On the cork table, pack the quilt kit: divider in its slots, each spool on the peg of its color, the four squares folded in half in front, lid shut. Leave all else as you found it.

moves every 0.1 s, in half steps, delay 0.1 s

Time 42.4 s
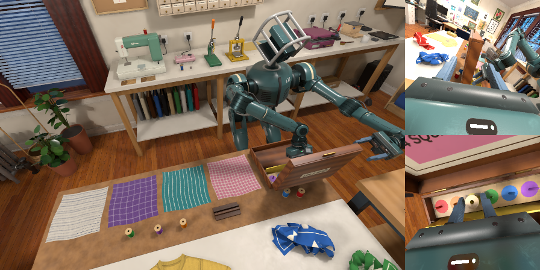C544 R606706393510591459403500476036e534623429 L651657380403501477478482596069e692667465

hold
R500490502 L498500498
R499478504 L493498497500500500497
R497464507 L489496498
R495456507 L485498497498498500497
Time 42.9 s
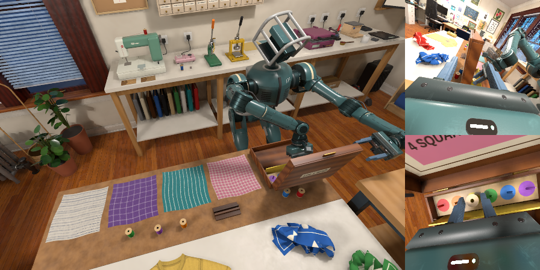C544 R606703393510591459403500477036e533622429 L650656380403501477478482596066e691667465

R480454504502500500500 L483498495
R459460498504500501503 L481498496
R435476491506500501500e442486516 L481498498
R420488485506500501500e432494518 L487500496500500500496
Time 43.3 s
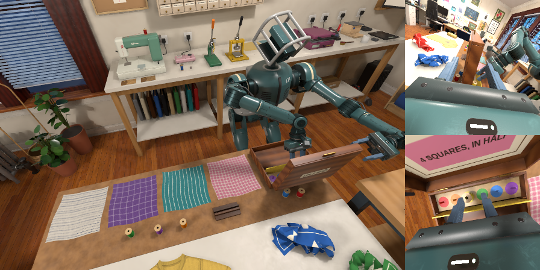C544 R600693394510591460403500476039e527618432 L646656379403501477477483596063e691668465

R411492483507502503500 L487500496
R409494483507500503503 L485500497
R411494483507500503500 L485500497
R411494485509500502500 L485500497500500500496
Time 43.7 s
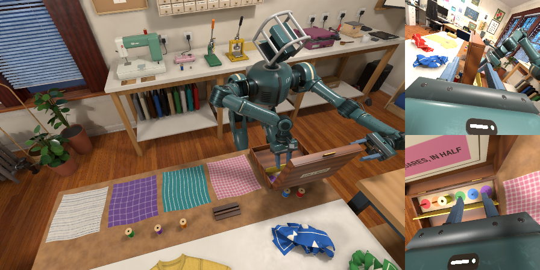C544 R580692390508593465403500476042e511618436 L643656378403501477477482596059e690669464

R411494485509500502500 L487500496
R413494483507502503504 L487500496
R416494478507502503500e454508527 L489500496
R417494474507500503500 L489500498500500500495
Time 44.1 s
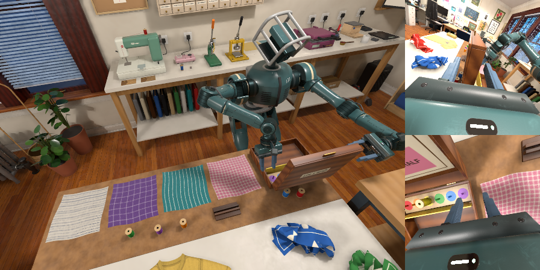C544 R561690386507595470403500477046e497622442 L640656377403500477477483596055e688669464

R430498465507500503500 L487500496
R445502458509500502500 L485502497
R457506447509500502500 L487502496
R467506445507500503500 L491500498500500500496
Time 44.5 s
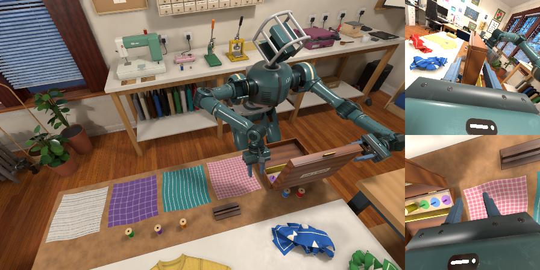C544 R547690378506597476403500477046e491625444 L637656377403501477477483596050e687669463

R475506454504500501500 L496500499
R484504469502500502500 L498500498
R493500483 L498500500
hold
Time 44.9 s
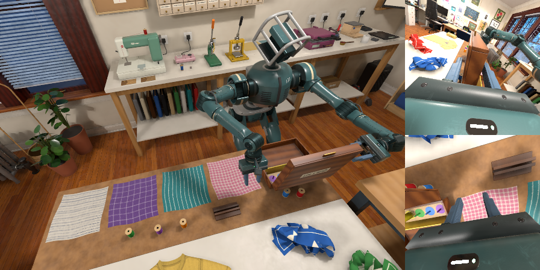C544 R542691369504598480403500477046e495627440 L636656376403501477477483596046e687670463

R500500500500502500500
hold
L500500502500500500496
L500498508496500499500
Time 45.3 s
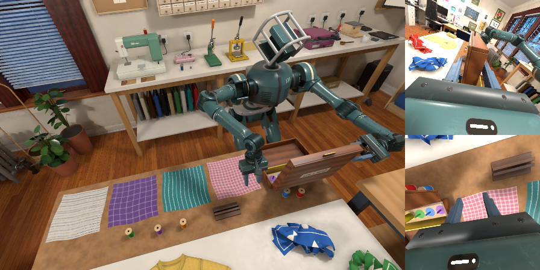C544 R542691369504598480403500477046e496627440 L636656377403501477477483596046e687670463

L497496517491500498494
L493494528485500497500
L491492536481502496500e530518527
L491494538481502496500e530516527
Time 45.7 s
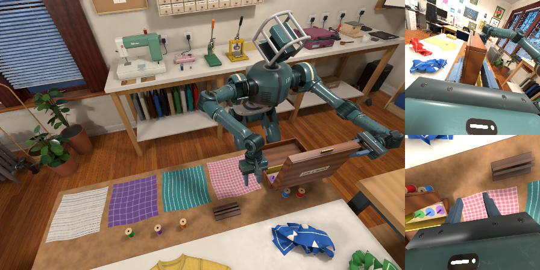C544 R542691369504598480403500477046e496627440 L635655381403501477477491597040e690672466

L493494538479500496500
L493498536479500496500
L493498538479500496500
L493500536479500496500
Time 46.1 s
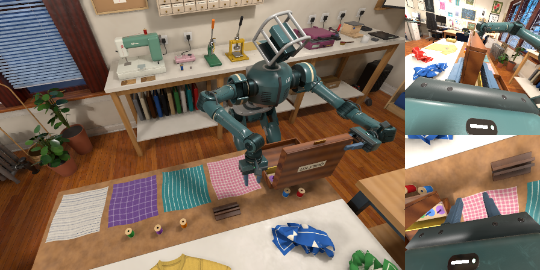C544 R542691369504598480403500477046e496627440 L633654390403500477477507597040e696677472

L493502536479500496500
L491504538481502496500
L491506536481502496500
L493506528483500495500
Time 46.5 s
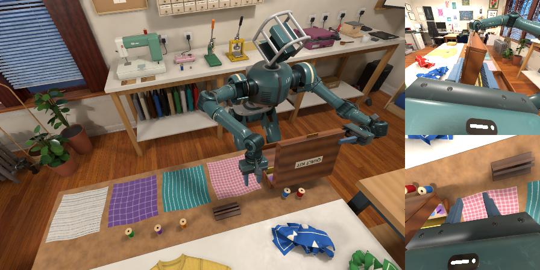C544 R542691369504598480403500477046e496627440 L631655398403500477478523595040e699681478

L496504519489500496500e511504516
L498502511496500499500e508498509
hold
hold
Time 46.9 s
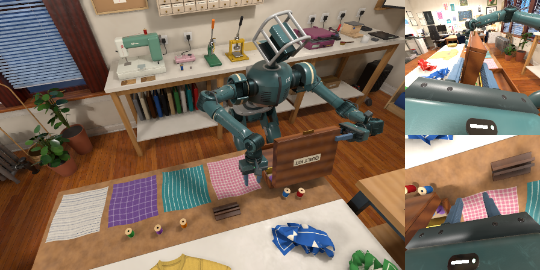C544 R542691369504598480403500477046e496627440 L630656402403501477478530593040e702683481

hold
L498500509494500499500
L496504519485500497500
L494510532479500496500
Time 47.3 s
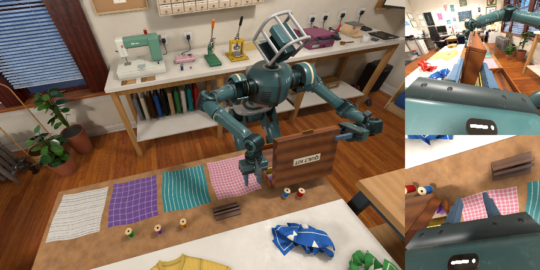C544 R542691369504598480403500477046e496627440 L630656403403501477478533592040e702683482

L492516540475502495500
L491520545472502493500
L491522545472500493500
L493524544473500495500e512522538
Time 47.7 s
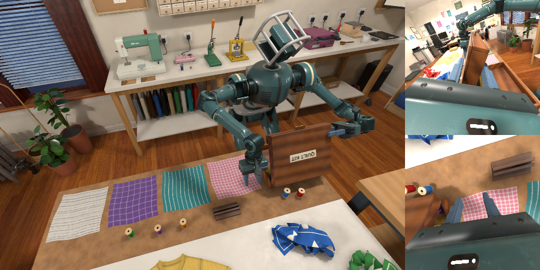C544 R542691369504598480403500477046e496627440 L628660412403501478481552584040e704688488

L492526542473500495500e512520538
L492528540473500495500
L491532538474500493500
L491534538472500493500
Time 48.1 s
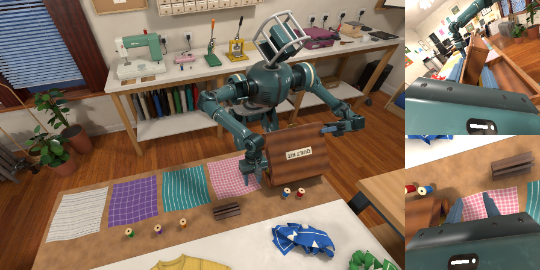C544 R542691369504598480403500477046e496627440 L626665421403500477484569571040e706693496

L493536536472500493500
L493538534472500493500
L494538530473502495500
L494542530473502495500
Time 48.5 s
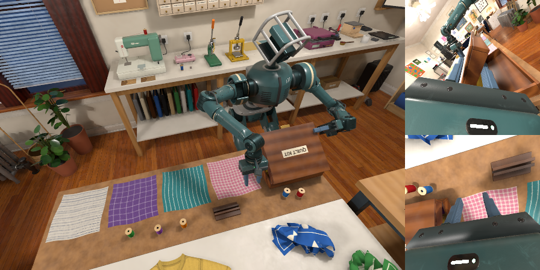C544 R542691369504598480403500477046e496627440 L624674429403501477488583554040e705699505

L493542528474500493500e495518536
L493544526474500493500e494516534
L494546524472500493500e488520533
L496548521473500495500e484524532
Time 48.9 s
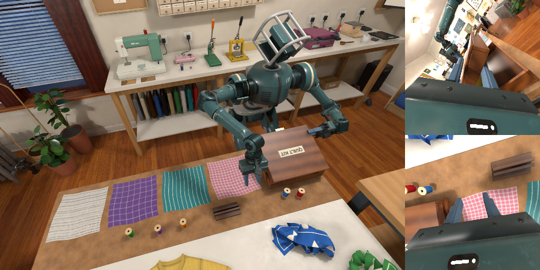C544 R542691369504598480403500477046e496627440 L623683435403501477492593536040e703704513

L495546517475500495500e485522529
L496536513479500496500
L498526509485500497500
L499514504491502498500
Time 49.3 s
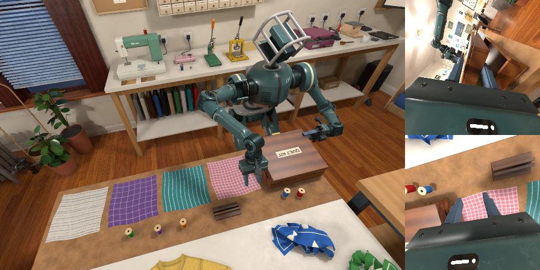C544 R542691369504598480403500477046e496627440 L622692438403500477496598519040e700708519

hold
L500500500500500500500
hold
R502500500
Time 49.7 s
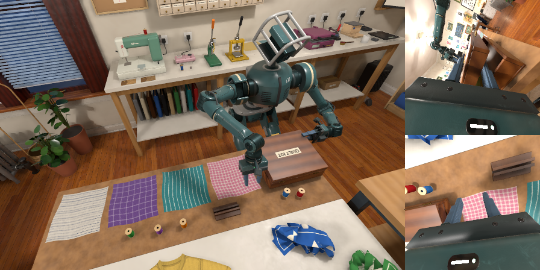C544 R542691369504598480403500477046e496627440 L622693439403500477497599516040e699709520

R516502497
R534504495
R553504491
R567506489
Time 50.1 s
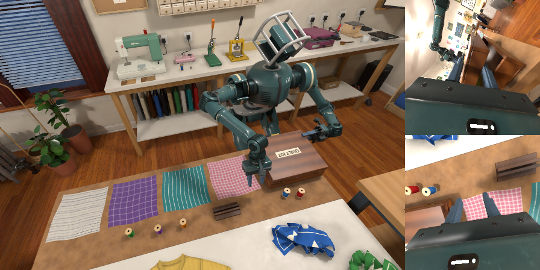C544 R547692368504598480403500477046e498627439 L622693439403500477497599516040e699709520

R573508489500498500500
R572508492e555494477
R569512497
R562514504
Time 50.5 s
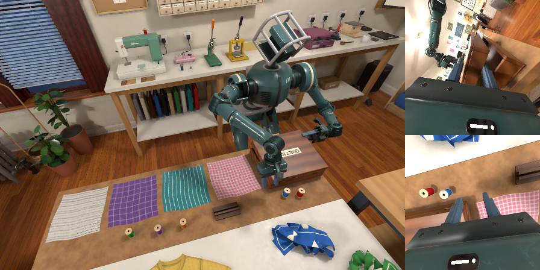C544 R563693366504598480403499477046e510627433 L622693439403500477497599516040e699709520

R557516509
R553516512
R554518514
R552518514
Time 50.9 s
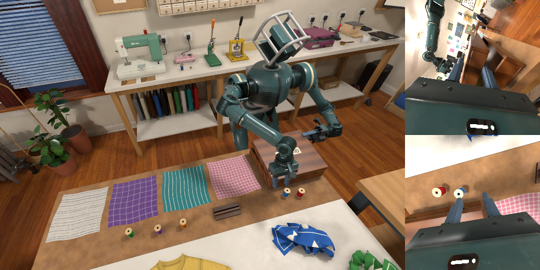C544 R575697368504598480403499477046e518627430 L622693439403500477497599516040e699709520

R541516510
R526510507
R515506505
R504502501
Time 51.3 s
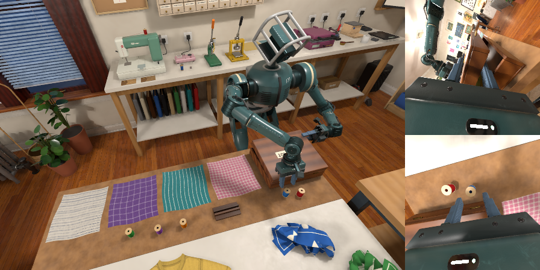C544 R583700370504598480403499477046e524628428 L622693439403500477497599516040e699709520

R500500500
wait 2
R500506498
R501514496500500500497
R503522495
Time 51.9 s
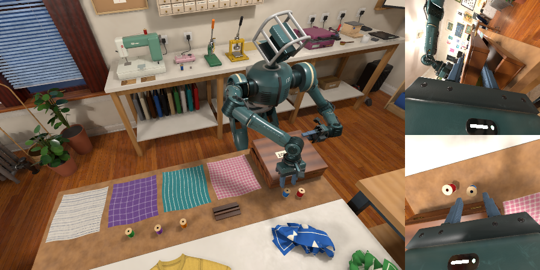C544 R583700370504598480403500477046e525628428 L622693439403500477497599516040e699709520

R503526493
R503530493
R503532493
R503530493
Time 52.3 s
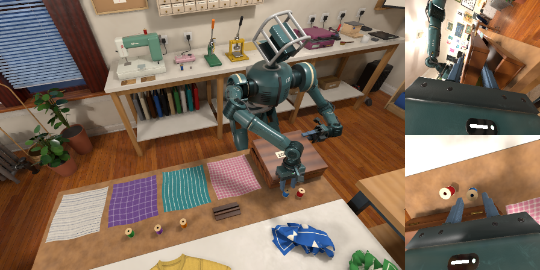C544 R584706369504598480403500477043e526632427 L622693439403500477497599516040e699709520

R503528493500502498497
R503522495
R502516498500500500500
R502508498
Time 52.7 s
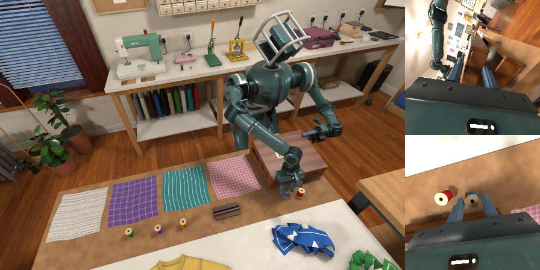C544 R585712368505598480403500478040e528635426 L622693439403500477497599516040e699709520

hold
R500500500
hold
hold
hold
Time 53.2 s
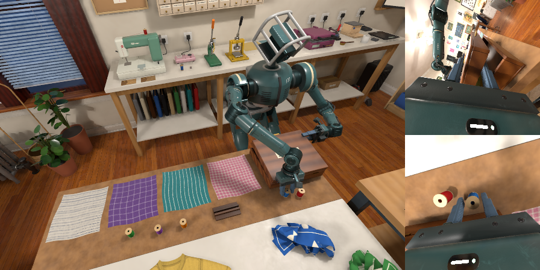C544 R585713367505598480403500477040e528636426 L622693439403500477497599516040e699709520

R500500500500500500496
hold
R500500500500500500496
R500500500500500500496
R500498500500500500496
